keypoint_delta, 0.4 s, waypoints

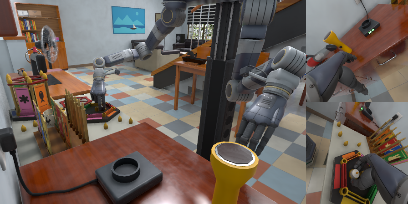R -273 400 944, -1 100 0, 16 0 -99, 33, tips 15 22 124, 24 69 125, 6 71 126, -10 42 57, -22 41 51. L 266 287 432, 0 100 0, 78 0 63, 96, tips 15 12 123, 21 -106 124, 4 -106 125, -13 -107 122, -28 -104 102. Base. Camera 1181, 0 37 93, 100 -1 0

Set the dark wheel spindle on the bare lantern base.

R500486500500500503501500495t500499500i500503500m500502500r500499508l501497508 L500500500 B500500500
